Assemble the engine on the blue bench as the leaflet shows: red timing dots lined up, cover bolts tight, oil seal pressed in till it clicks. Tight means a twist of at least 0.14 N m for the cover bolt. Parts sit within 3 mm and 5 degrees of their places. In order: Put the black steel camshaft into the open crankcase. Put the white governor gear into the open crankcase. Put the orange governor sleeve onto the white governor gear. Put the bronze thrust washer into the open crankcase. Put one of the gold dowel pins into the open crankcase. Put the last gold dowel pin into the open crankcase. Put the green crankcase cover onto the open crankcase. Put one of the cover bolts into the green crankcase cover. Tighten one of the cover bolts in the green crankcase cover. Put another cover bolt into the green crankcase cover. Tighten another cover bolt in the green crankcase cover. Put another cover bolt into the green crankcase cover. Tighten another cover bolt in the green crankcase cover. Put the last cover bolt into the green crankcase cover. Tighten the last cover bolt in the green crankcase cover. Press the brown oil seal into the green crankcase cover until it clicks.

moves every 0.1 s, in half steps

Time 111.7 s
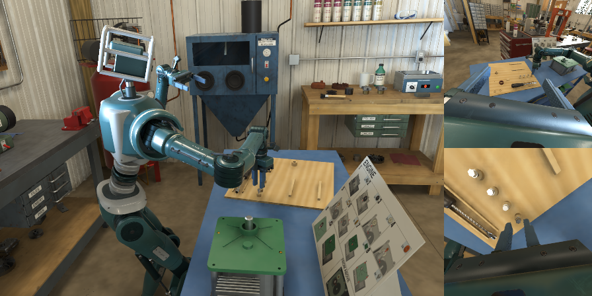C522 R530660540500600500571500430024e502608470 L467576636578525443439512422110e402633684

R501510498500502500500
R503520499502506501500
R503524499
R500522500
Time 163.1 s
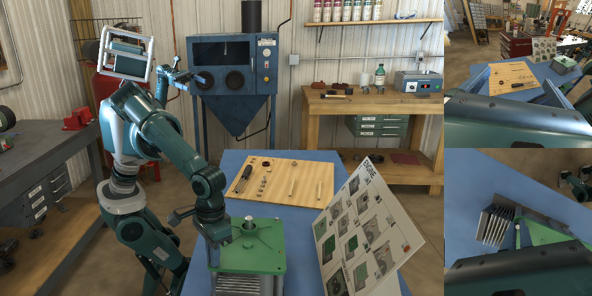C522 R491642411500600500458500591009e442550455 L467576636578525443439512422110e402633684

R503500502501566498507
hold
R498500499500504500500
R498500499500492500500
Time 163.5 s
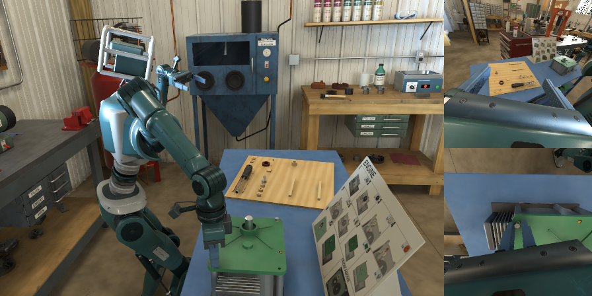C522 R491642411500600500487500599016e445548457 L467576636578525443439512422110e402633684

R500500500500454500500
R500500500499414502500e470522484
R500500500499396502500
R500500500500392500500
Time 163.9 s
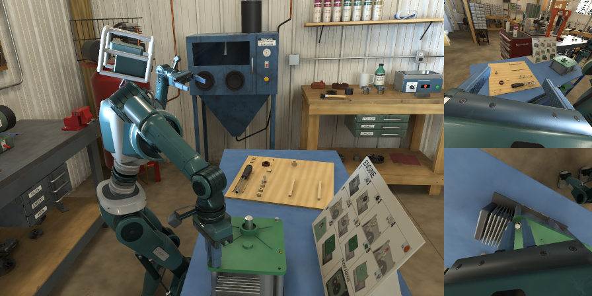C522 R491642411500600500439500579016e440551454 L467576636578525443439512422110e402633684

R500498500500392500500
R500500500499392502500
R500500500499392502500e473530483
R500500500500390500500
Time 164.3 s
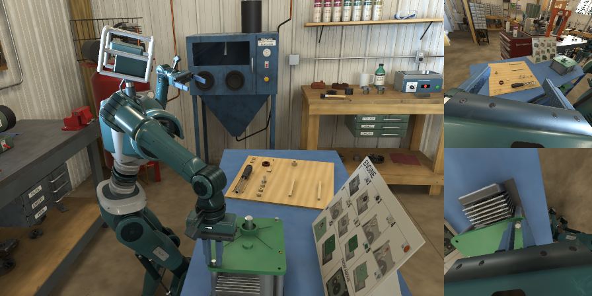C522 R491642411500600500401500511016e434557451 L467576636578525443439511422110e402633684

R498500499500392500500
R500500500497392501500
R502500501498392499500
R500500500500392500500e481532489
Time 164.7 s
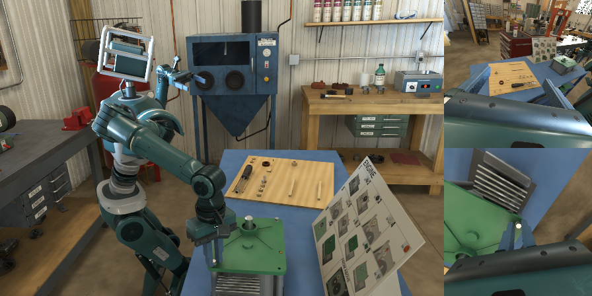C522 R491642412500600500423500436016e430563449 L467576636578525443439511422110e402633684

R499500497499392502500
R500500500499390502500
R500500500499392502500
R500500500500392500500e488528492
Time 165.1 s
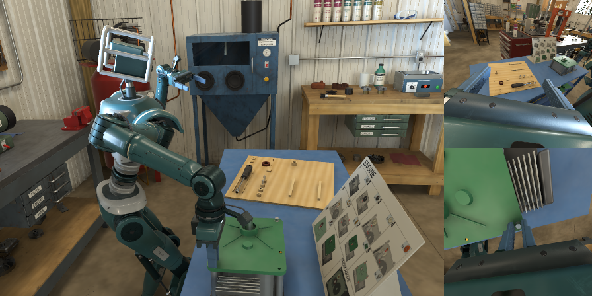C522 R491642411500600500493500400016e427568447 L467576636578525443439511422110e402633684

R500502500500392500500
R500502500499390502500
R500500500499390502500
R500500500500392500500e492524494
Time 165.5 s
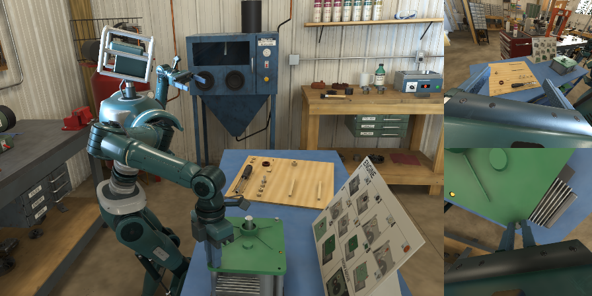C522 R491642411500600500567500426016e425573445 L467576636578525443439511422110e402633684

R500500500500392500500
R500500500499392502500
R500500500499390502500
R501500503500392500500e492520497
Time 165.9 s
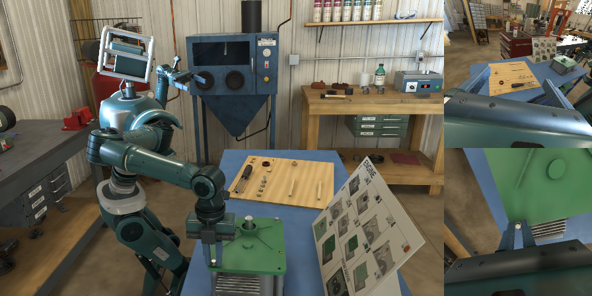C522 R491642411500600500600500497016e424577445 L467576636578525443439512422110e402633684

R500500500500392500500
R500500500499398502500
R500500500499436502500
R500500500500476500500
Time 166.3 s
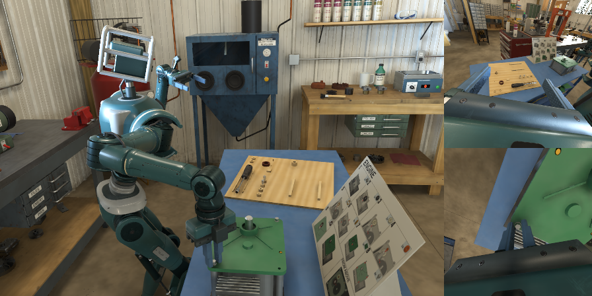C522 R491642411500600500580500560016e424580444 L467576636578525443439512422110e402633684

hold
hold
R500500500500502500484
hold
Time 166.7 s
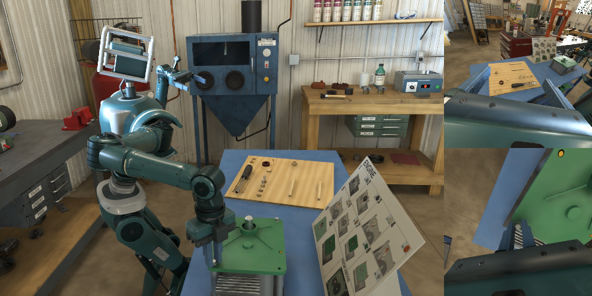C522 R491642411500600500579500561011e423580444 L467576636578525443439512422110e402633684

R500500500500500500500
hold
R500500500500506500500
R500500500500544500500e500500500
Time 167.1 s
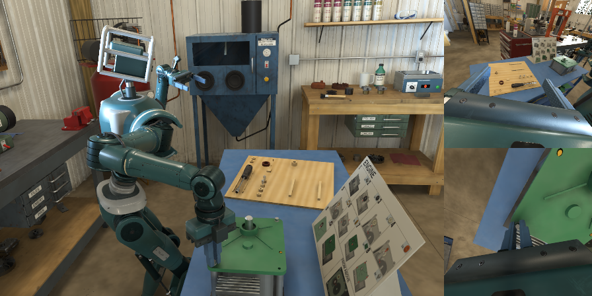C522 R491642411500600500582500557009e423580444 L467576636578525443439512422110e402633684

R500500500500586500500
R500500500500606500500
R500500500501608498500
R500500500501608498500e503488502
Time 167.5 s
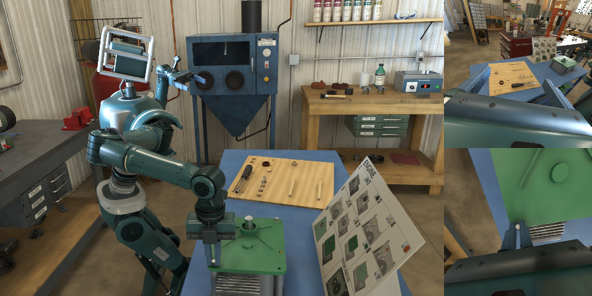C522 R491642411500600500599500484009e424577445 L467576636578525443439512422110e402633684

R500500500501608498500
R500500500501610498500
R500500500500608500500
R500500500500608500500e505484503
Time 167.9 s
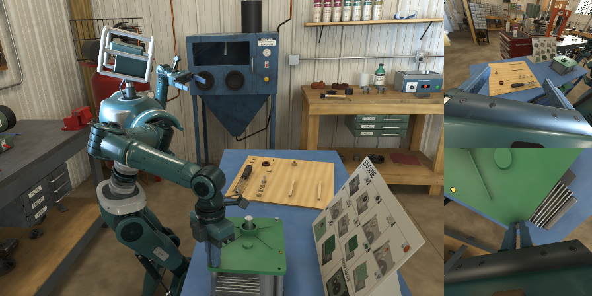C522 R491642411500600500557500418009e425573445 L467576636578525443439512422110e402633684

R500500500501608498500
R500500500501610498500
R500500500501610498500
R500500500500610500500
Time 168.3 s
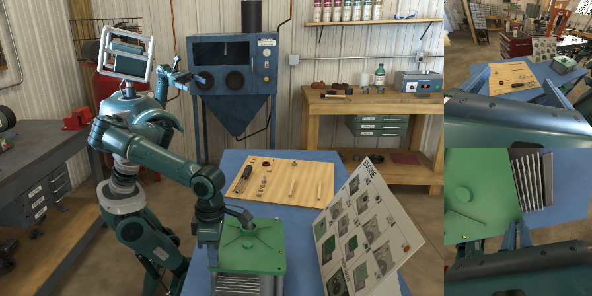C522 R491642411500600500479500402009e427569447 L467576636578525443439512422110e402633684

R501500503500608500500e513478506
R501500503501608498500
R501500503503608499500
R501500503503608499500
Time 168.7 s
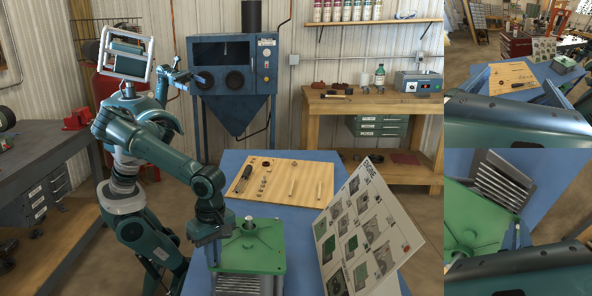C522 R491642411500600500415500447009e430563448 L467576636578525443439512422110e402633684

R501500503503608499500
R501500503501610498500e518476510
R501500503500610500500
R501500503503608499500
